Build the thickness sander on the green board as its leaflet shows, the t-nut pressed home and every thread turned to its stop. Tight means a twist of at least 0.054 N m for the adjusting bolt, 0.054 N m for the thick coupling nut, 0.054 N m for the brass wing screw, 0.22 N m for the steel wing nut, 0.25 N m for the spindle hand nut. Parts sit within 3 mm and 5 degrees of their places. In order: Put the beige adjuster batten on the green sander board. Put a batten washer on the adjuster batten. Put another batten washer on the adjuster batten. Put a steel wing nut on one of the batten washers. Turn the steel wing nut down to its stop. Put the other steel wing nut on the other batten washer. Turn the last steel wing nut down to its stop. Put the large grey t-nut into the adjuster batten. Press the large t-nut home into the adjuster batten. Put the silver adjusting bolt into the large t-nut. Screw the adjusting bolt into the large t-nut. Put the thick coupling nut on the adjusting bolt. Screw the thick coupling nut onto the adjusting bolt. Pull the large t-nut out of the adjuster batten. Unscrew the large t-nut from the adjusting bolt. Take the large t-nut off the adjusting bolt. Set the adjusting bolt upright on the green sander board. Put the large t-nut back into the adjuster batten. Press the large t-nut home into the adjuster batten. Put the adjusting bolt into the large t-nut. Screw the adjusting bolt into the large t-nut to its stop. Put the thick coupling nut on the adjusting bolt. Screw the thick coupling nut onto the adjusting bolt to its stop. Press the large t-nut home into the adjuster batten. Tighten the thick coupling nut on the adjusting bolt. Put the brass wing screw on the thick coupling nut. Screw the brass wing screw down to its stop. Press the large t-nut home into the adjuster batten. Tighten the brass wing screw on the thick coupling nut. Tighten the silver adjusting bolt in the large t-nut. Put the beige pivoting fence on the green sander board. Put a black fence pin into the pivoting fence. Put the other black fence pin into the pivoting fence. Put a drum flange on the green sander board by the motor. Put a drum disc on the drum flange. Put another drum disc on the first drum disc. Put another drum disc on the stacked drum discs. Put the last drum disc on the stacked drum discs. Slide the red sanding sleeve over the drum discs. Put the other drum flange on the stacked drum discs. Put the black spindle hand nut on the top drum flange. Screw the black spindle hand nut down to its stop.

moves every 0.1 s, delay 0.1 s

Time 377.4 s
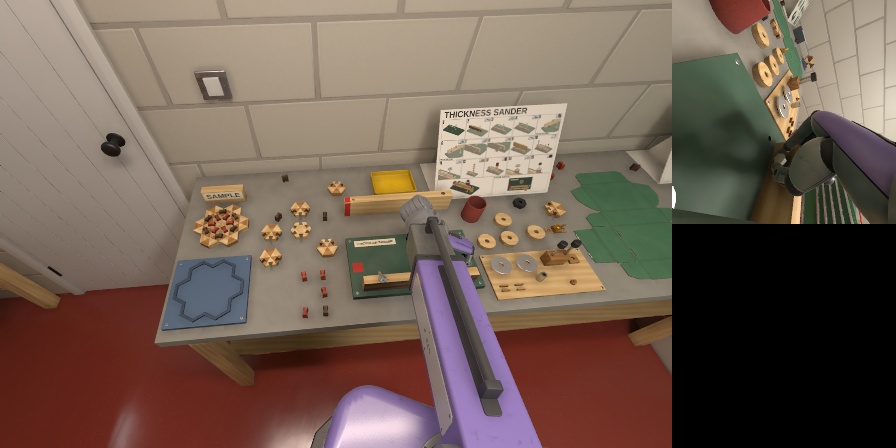C552 R580694359523586454597478508000t515536621i516563622m507533579r492530572l483530562e546646353

Ri501490498m500499496r500499496
Rt501508497i501491498m500499496r500499496l500500498
Rt501504499i500496499m500500496r500499496l500501498
Rt501505498i500495499r500500496
Rt500503499i500497499m500500499r500500499
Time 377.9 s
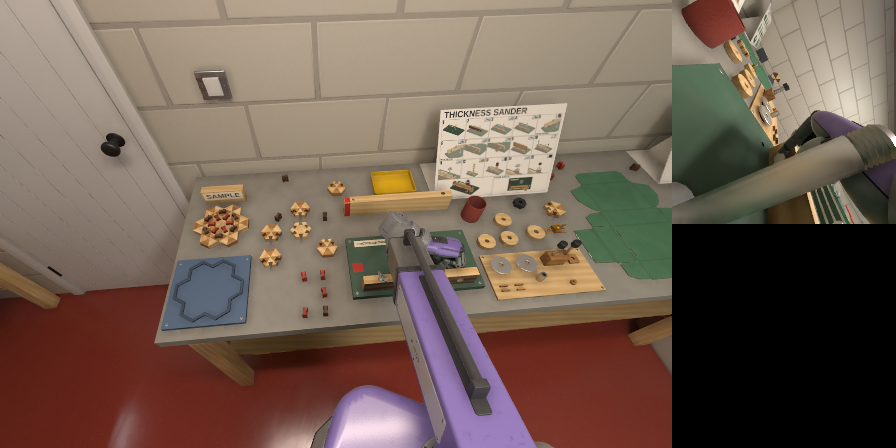C552 R580694359543580458590456507000t515536621i516564622m507532573r492528567l483530558e535656351

Rt500501500i500499500m500500502r500500502l500500501
R503499499498500511500t500499500i501500500
R506498500494501530500
R508497500491501546500t500499500i500501500
R509498501490500552500t500499500l500499501
